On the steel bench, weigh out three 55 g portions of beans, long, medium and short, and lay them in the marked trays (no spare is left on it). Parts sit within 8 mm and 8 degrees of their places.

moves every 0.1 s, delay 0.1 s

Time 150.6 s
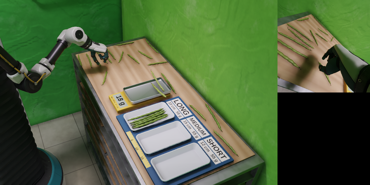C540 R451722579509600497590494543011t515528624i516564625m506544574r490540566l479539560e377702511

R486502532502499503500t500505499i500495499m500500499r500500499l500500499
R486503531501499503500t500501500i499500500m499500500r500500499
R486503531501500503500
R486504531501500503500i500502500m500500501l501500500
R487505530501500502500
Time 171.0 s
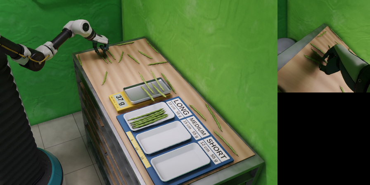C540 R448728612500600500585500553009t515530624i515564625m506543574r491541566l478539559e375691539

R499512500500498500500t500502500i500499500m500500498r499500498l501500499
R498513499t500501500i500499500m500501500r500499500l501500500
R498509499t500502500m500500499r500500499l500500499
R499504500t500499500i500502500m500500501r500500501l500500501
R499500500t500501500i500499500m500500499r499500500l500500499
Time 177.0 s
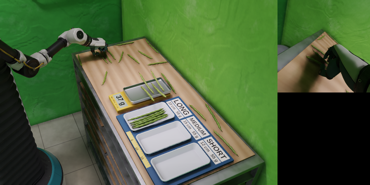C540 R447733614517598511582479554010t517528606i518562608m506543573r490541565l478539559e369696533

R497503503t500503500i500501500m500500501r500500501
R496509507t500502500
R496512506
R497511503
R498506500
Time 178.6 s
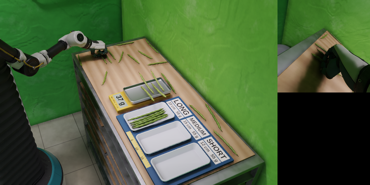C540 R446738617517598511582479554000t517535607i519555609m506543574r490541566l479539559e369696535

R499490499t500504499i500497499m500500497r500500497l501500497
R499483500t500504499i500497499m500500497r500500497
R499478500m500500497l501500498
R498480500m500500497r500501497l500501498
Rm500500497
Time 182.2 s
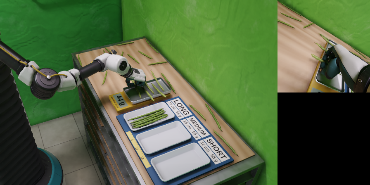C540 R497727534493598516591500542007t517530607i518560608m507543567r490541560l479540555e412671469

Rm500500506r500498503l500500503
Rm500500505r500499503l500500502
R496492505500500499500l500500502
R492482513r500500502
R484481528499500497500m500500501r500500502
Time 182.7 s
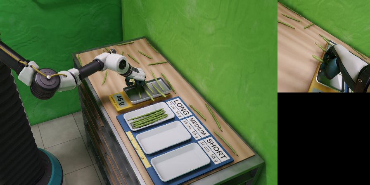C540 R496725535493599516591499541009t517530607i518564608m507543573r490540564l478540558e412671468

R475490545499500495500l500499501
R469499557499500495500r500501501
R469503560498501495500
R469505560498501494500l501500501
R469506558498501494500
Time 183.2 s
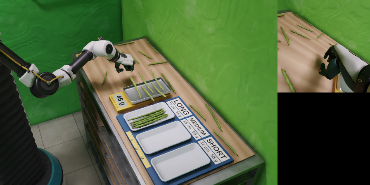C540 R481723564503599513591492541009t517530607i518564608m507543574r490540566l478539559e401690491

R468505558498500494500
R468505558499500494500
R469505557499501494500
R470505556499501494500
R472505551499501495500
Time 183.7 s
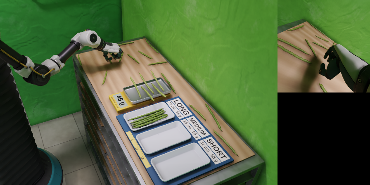C540 R467726592513599511590484540009t517530607i518564608m507543574r490540566l479539560e386696517

R474506545499501496500
R480508534499501496500
R487511523
R493510512500500499500
R496504504
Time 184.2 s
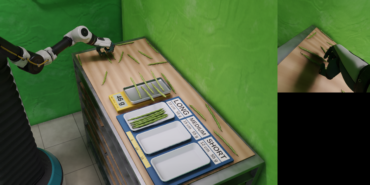C540 R456732612519598508590480539009t517530607i518564608m507543574r490540566l479539560e374693536

hold
hold
hold
R502504494500499499500
R505510490500498499500
R503513492500498500500
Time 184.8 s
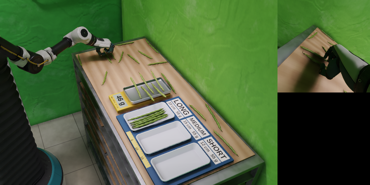C540 R457734611519598508589479540009t517530607i518564608m507543574r490540566l479539560e375694534

R500511497
R499506499
hold
hold
Rt500505500i500494500
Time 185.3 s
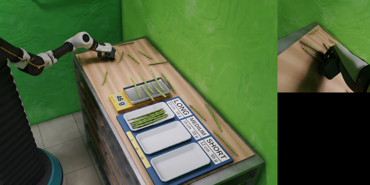C540 R458738610519598509589479541009t517530606i518564608m507543574r490540566l479539560e375694534

hold
Ri501494500
Ri501494500
Ri501494500
Rt500498500i500494499
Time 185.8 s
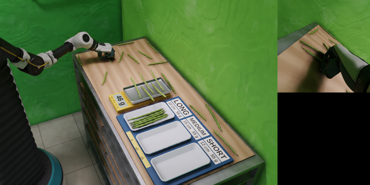C540 R458738610519598509589479541000t517534607i519556609m507543574r490540566l479539560e375694534

Rt500499499i500498498l500500499
Rt501502498m500500497r500500497l500500497
R498493500
R498483500t501504499i501497499m500500497r500500497l500500497
R499473500m500500497r500500497l500500498
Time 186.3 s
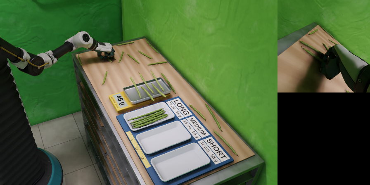C540 R458737610519598509589479541000t518535606i519555608m507543571r490540564l479539557e375694534

R499465500t500502499m500500497l500500498
R499462500m500500497r500500497l500501498
R498465500t500503499r500501498
R498475500
Rm500501499
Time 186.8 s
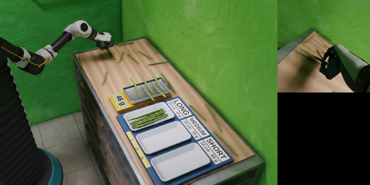C540 R458720610519598509589479541000t518535606i519554608m507543567r490541560l478540554e376693535

R499496500
hold
hold
R499498499 B501497497
B504487489
B507472477
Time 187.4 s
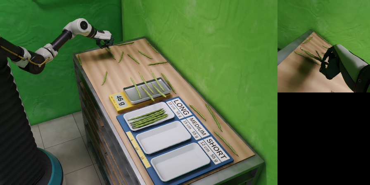C540 R458719609519598509589479541000t518535606i519554608m507544566r491541559l478540554e376693535

B510459466
B513450459
B514446456
B514446455
B513450458
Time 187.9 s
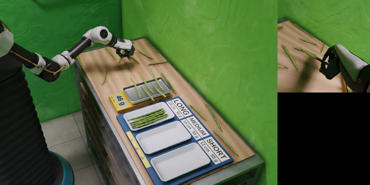C540 R492719582520598506593479529000t518535606i519554608m507544566r491541559l478540554e400693519

B510460466
B507471476
B503486487
hold
hold
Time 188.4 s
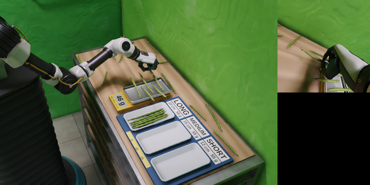C540 R517719554520598504596479519000t518535606i519554608m507544566r491541559l478540554e418693502

hold
hold
hold
hold
hold
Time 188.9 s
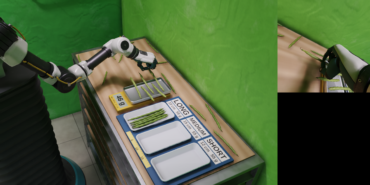C540 R516719555520598504596479519000t518535606i519554608m507544566r491541559l478540554e419693502

hold
hold
R497498498
R494497485498499501500
R490496470496497503500
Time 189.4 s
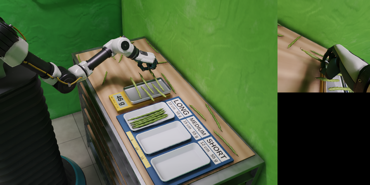C540 R515719554520598504596479519000t518535606i519554608m507544566r491541559l478540554e418694501

R485495456494495505500
R481495448493494506500
R480495446492494506500
R480495446492494505500
R481498450492494505500
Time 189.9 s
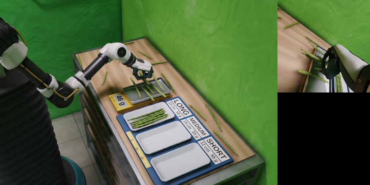C540 R507717528512599493595491530000t518535606i519554608m507544566r491541559l478540554e417700477

R483503456493495505500
R487512467494496504500
R492518479496498502500
R496519491498499501500
R498516497
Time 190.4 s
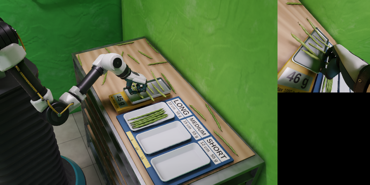C540 R501722510507599484593499537000t518535606i519554608m507544566r491541559l478540554e416700460

R499508500
R499501501
hold
hold
Rt500502499
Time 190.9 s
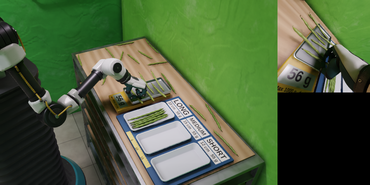C540 R500727509507598484593500537000t518535606i519554608m507544566r491541559l478540554e415701459

Rt500501500i500499500
Rt500499500i500501500
Rt500496500i500503500
Rt500495500i500505500
Rt500495501i499509500m500499503r500500502l500500502
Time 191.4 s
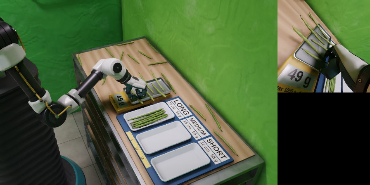C540 R500727509506598484593500537002t518533606i519556609m507544566r491541559l478540554e415701459

Rt500499500i499507499m500499505
Ri499504499m500500506
R499497500r499500502l500500502
R499489500i499500500m499500503
R499480501r500500502l500500502
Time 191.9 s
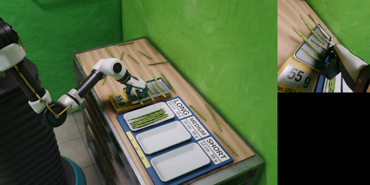C540 R500726509506598484593500537009t518530606i518564608m507544573r490541562l478540556e415701459

R499474501m500500501r500500502
R499474500r500500502
R499482501l500499501
Rr500499501
Rr500499501l501499501
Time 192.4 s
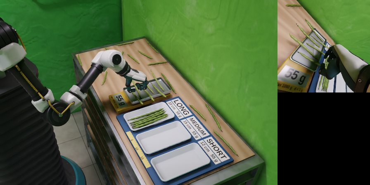C540 R500716509507598484593500537009t518530606i518564608m506543574r490541565l478540558e419699459

hold
hold
hold
R500499500
R500499501
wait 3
Rt500499501i500501502m500500501
Rt500494508i499509511m499501509
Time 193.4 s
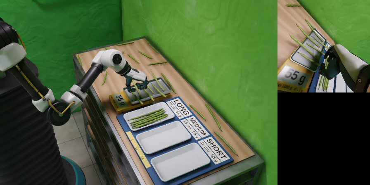C540 R500716509506598484593500537009t518530606i518564608m506543574r490540566l479539559e419699459

Rt501479517i499523517m498514535
Rt500466516i502535513m499537547
Rt498469508i504528504m499557537
Rt498480500i504515499m500542516
Rt498490498i505505499m502525502
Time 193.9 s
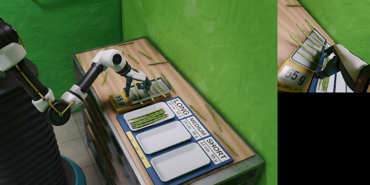C540 R500716509506598484593500537086t517494625i519602625m505589626r490540566l479539559e419699459

Rm502512499
hold
hold
R507498511502500501500t500509501i500488501m500490500
R516498522504499501500t500512501i500485501m500488500
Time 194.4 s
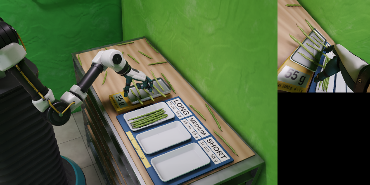C540 R501716509506599484593500537096t515488623i524605625m506606625r490540566l479539559e419699459

R520497528505499501500t500515501i500487500m500488500
R520498529505499502500t499513500i500489500m500488500
R520498528504498502500t499513500i500488500m500488500
R520498528505498501500t500513500i500488500m500488500
R520497527505499501500t500512500i500488500m500488500
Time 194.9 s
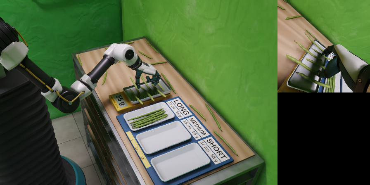C540 R512716524503600492592501540058t515510624i523581626m506585625r490540566l479539559e426696474

R519497528505499501500t500510500i500488500m500488500
R519499528505499501500t500509500i500489500m500488500
R518501527505499502500t500509500i500494500m500493500
R514505520503499501500t500503500i500497500m500495500
R510508514502499500500t500503500m500496500
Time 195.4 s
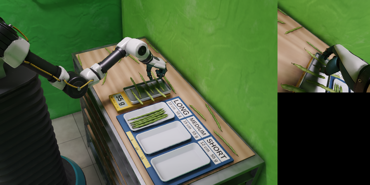C540 R523717539499600501591501541027t515525624i523566626m506568625r490540566l479539559e433688489

R504506507i500498500m500498500
Rt501506499i500497499m500498499r500500498l500500498
Rt500502500i500499500r500501500l501500500
Rt500501500i500501500m500500501r500500501l500500501
Rm500500501l500500501
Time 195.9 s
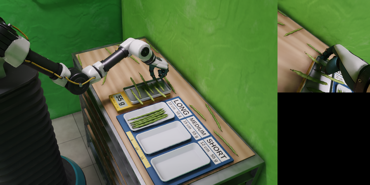C540 R525719542499600502591500542021t515529624i523564625m506565625r490540566l479539559e434686492

hold
hold
R498498499
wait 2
R499498500
hold
R499501500500501502500
R498506500498501505500
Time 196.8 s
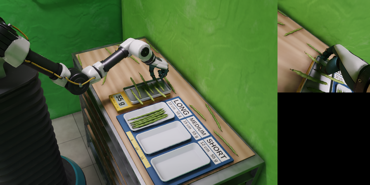C540 R525719542499600502591500542021t515529624i523565625m506565626r490540566l479539560e434686492

R498509500497501506500
R498509500
R499507500
hold
hold
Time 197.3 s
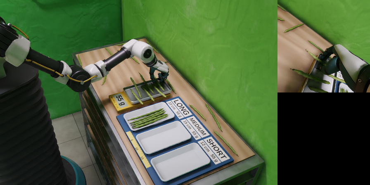C540 R524724542492600500591507540021t515529624i523565625m506565626r490540566l479539560e436684494

hold
R498498500
Rt500505500i500495500m500494500
hold
Rt500505500i500495500m500494500
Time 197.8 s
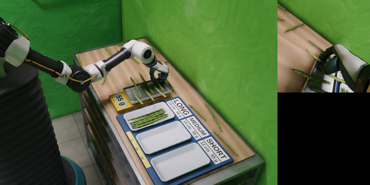C540 R524724542492600500591507541016t515531624i524563626m506562626r490540566l479539560e436684494

Rt500504500i500495500m500494499
Rt500504500i500495500m500494500
Rt500502500i500494500m500494500
Ri500499499m500499499
Rt500504499i500499499m500499498r500500498l500500499
